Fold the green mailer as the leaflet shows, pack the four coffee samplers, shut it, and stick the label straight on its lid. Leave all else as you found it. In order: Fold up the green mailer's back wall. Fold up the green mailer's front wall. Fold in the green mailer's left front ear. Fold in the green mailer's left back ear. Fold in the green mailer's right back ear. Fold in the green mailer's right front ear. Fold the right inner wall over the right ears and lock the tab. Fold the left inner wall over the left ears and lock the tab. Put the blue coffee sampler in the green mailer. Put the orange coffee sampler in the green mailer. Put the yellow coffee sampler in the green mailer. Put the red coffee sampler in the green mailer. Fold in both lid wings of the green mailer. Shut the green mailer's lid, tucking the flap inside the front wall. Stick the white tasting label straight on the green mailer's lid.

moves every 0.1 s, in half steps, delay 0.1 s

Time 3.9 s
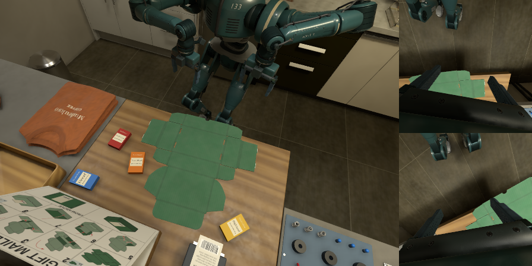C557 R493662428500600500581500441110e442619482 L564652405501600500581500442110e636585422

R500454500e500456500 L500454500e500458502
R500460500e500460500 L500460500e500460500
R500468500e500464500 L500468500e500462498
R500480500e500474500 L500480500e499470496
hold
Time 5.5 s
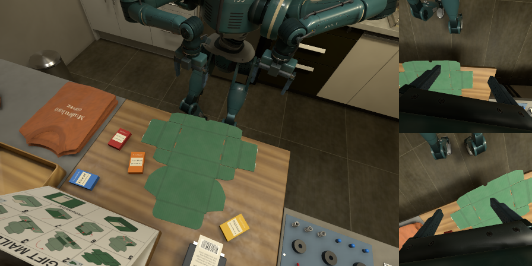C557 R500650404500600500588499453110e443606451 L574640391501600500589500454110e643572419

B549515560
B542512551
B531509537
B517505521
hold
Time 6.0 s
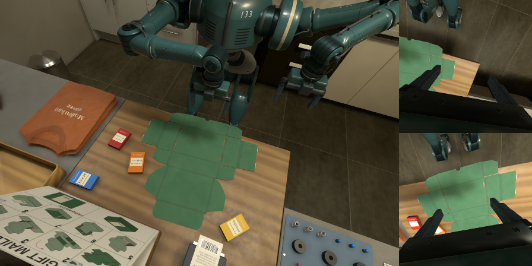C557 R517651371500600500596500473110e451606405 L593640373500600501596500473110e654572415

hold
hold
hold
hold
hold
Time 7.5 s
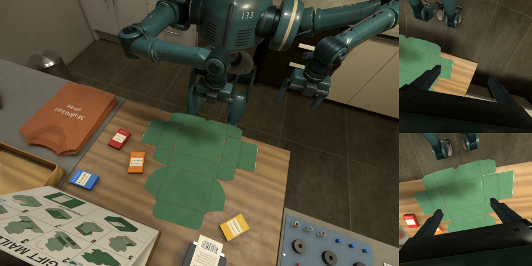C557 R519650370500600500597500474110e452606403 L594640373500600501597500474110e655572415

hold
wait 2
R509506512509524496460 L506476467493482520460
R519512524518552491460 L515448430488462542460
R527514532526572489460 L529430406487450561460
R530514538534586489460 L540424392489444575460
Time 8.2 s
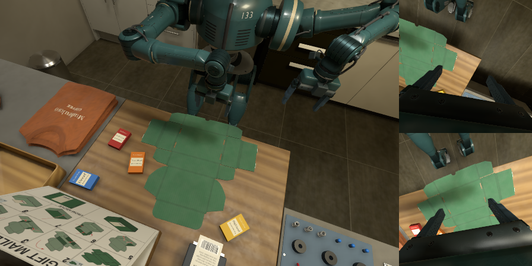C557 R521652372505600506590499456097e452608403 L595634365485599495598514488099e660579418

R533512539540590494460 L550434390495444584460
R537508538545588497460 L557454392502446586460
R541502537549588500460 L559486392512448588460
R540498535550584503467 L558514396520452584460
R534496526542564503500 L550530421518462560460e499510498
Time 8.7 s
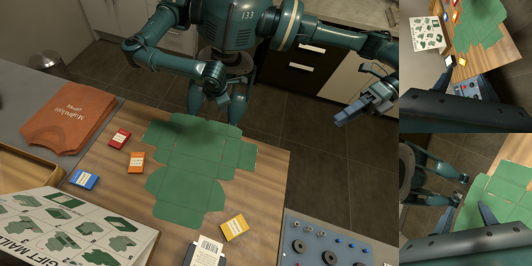C557 R530654383527591532528525407052e452616403 L609620336427562470553578533054e667610421

R523496517530540503500 L537534451512474532460e501496502
R518496514523530502500 L526536466509482520464e498508492
R518496512521528501500 L524536467509484520500e495530487
R518494512521528501500 L526536466511484520500e491546488
R526490514532538502500 L520556460516482523500
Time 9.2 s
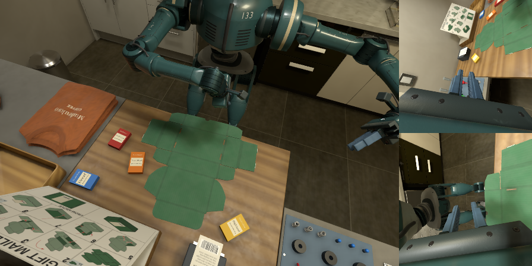C557 R537653388541580544488552416028e452620403 L619629321418538457511584552009e667615420

R542484520551554505500 L504594445526478530500
R557476520566566506500 L475622434536480536500
R562468515571566504500 L438622438540488535500
R562462509575564501500 L408608447539494531500
R565456504581564500500 L392592458538498527500
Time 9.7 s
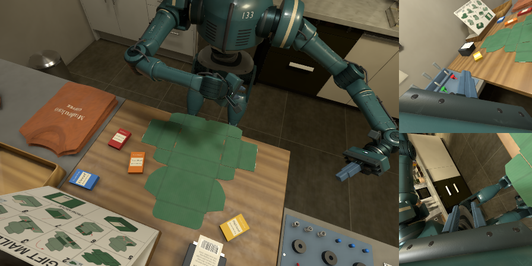C557 R550647392564557552453582467028e453625404 L616655306417526452478565573000e655638407

R564450494586560496500 L380578467538502525500
R563448481587558494500 L372564475537506521500
R560450468588556489500e498528509 L363554482536510518500e418518447
R553452457587556486500 L353544491535512516500e415512450
R544460445587556484500 L351534497534512512500e412508455
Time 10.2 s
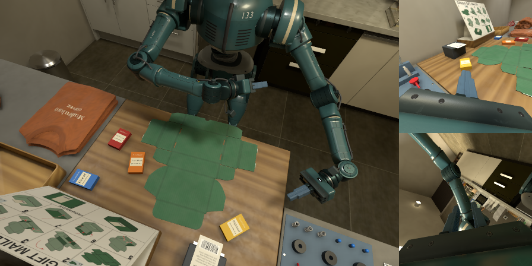C557 R568634389592514536465571561028e453633407 L582676298409522464470529591000e632650391

R532472434588556481500 L351524506533512508500e413502461
R520488425586558480500 L378514507526512506500
R505508422582560483500 L429508506515508502500
R490536422581564487500 L472502503
R473564428579568492500 L492500502
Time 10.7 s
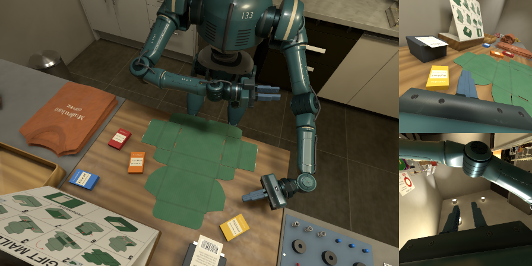C557 R575630368596489474526492596028e453641410 L547682299405522480479501598000e610650381

R456590443577568501500 L498500501
R442612468575566510500e499504502
R429628496571564521500e501508504 L500500500
R413636525566560530500e502510506
R403632548558554539500e505510505
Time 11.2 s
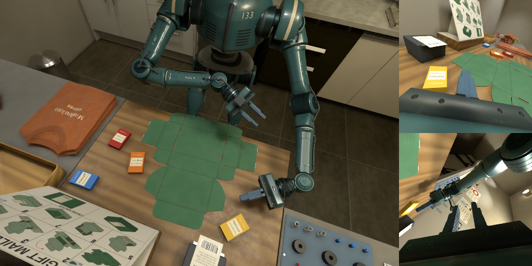C557 R562655359565527429571446545028e452644412 L546682299405522480479501598000e610650381

R397616564551548545500e505510503
R393596580546540550500e505508503 L500500500502500499500
R384578594543536555500e505508503
R391556590536528553500e505506503
R418532567525518541500e504504501
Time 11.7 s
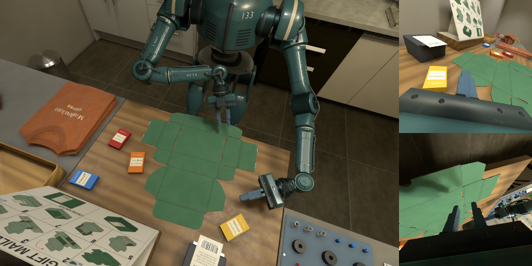C557 R530686382505580440596481482028e452647414 L546682299405522480479500598000e610650381

R448514540515510527500
R476506519508506514500
R491502504
R498500501501500502500
hold
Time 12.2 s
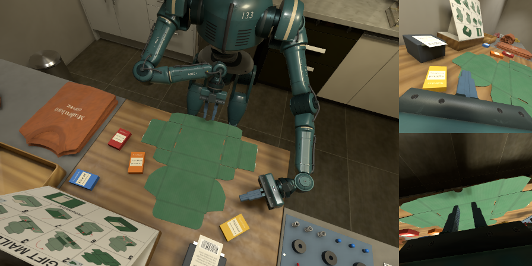C557 R520689390487585449597500474028e453648414 L546682299405522480479501598000e610650381

hold
R496520499
R492540502
R490544503
R491536504
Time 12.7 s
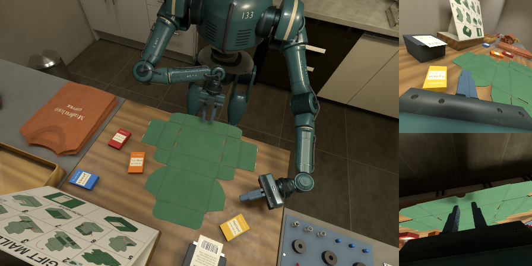C557 R519695391486585449597500474028e452649416 L546682299405522480479501598000e610650381

R498526515
R505520526e507510504
R505526526
R501524510
R499514502
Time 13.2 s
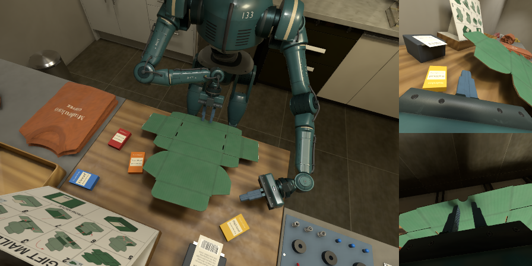C557 R519701394486584448597500475028e452652418 L546682299405522480479501598000e610650381

hold
hold
hold
L463512518501502502500
L427522536501504502500
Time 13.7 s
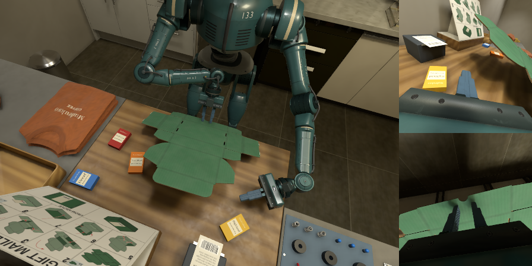C557 R519701394486584448597500475028e452653418 L543683300404522480480500598000e609651382

L416520534501502502500
L426508523
R500500500 L456502513
R498492499500500500472
R495464489
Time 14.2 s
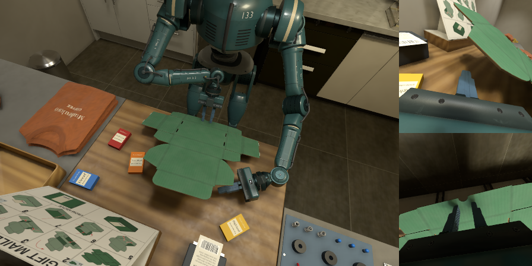C557 R519701395486585449597500475028e452653418 L528685306404521481481500598000e606656385

R486440471494500502500
R463446437481500505500e468456488
R441464410469500506500e452450498
R440486410469498508500e453464508
R450502426475498507500e466478511
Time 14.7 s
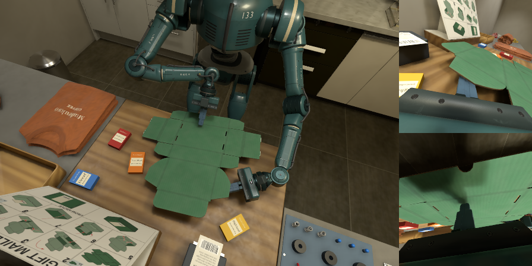C557 R509689379483574435597500475000e445644416 L528686306404521481481500598000e606656385

R471520452485498504500
R487534472492500502500
R494544485
R497544488
R499532496
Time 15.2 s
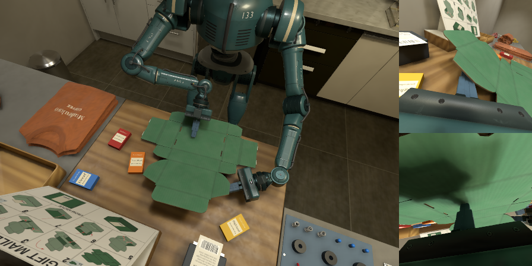C557 R503697368481566427597500475000e441644419 L528686306404521481481500598000e606656385

R499522502
hold
hold
L500472500500510494500
L502444508502520485500
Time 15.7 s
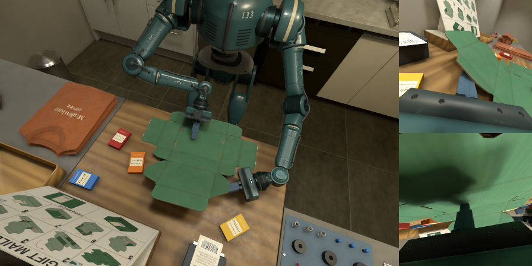C557 R503697368482565426597500476000e441644419 L528683306404523484484500599000e606654384

L509428533503524479500e553450480
L517426566501526473500
L527434594501526473500
L529446610500526475500
L529468619499522480500
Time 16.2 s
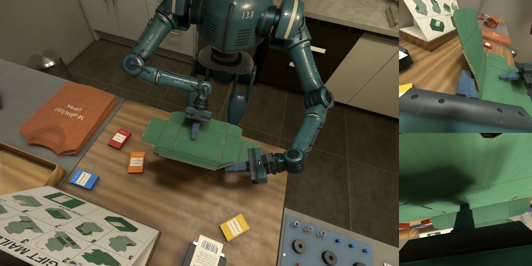C557 R503697368482565426597500476000e441644419 L533666323410543504505501600000e622644382

L527488621500516485500
L526512615502510491500e574486547
L523530606501506496500
L519544590500502500500
L516546570501498504500
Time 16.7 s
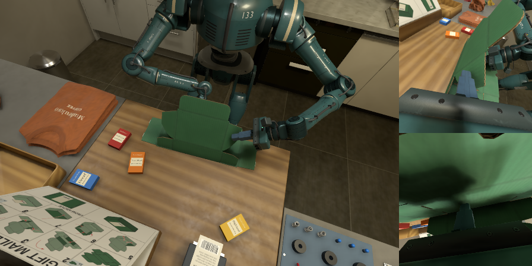C557 R503697368482565426597500476000e441644419 L541667354416552512515501599000e643639393

L510538547503496503500
L503520520
L489480466499504498500
L474444410499508496500
L463446367501502502500
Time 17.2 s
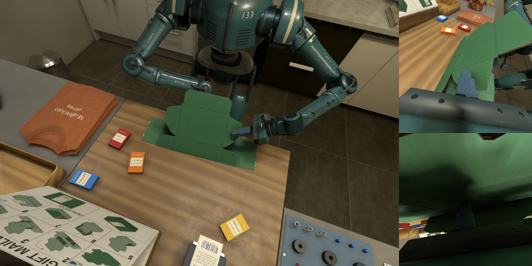C557 R503697368481565426597500475000e441644419 L542669356415551512514501599000e648640399

L458470348503494510500
R499522504516500498500 L458506348503484518500
R497520503526500495500e495486495 L462538355502474524500e401526462
R497520503535500493500e492480494 L505540391501478518500
R499522502541500491500e493484496 L561520439
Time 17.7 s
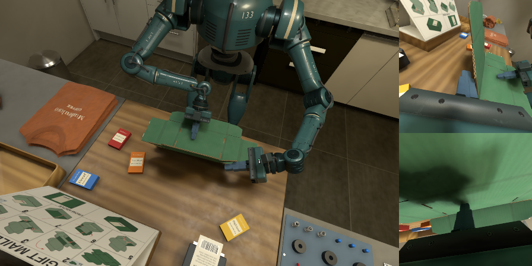C557 R503697368483572433597500476000e441643418 L532668318408539503503499600000e621644382

R497522503543500491500e495484495 L589510491481508492500
R497522503545500490500e498486494 L588510535460526481500
R497522505545500490500e502490493 L566514563448538474500
R499522504543500491500e508492490 L541516580441544472500
R497522505543500491500 L525516589439546470500
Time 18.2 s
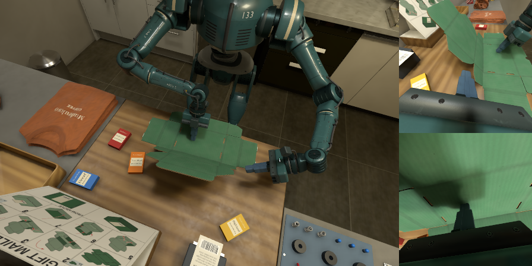C557 R503698367492593465597500476000e439637416 L552671324415552506524529593000e631642386

R497522505543500491500 L523514587439546470500
R499520504537500492500 L524514585441546470500
R499520504531500494500 L524516585441546470500
R499518504521500494500 L524512583441546470500
L524512583442546468500
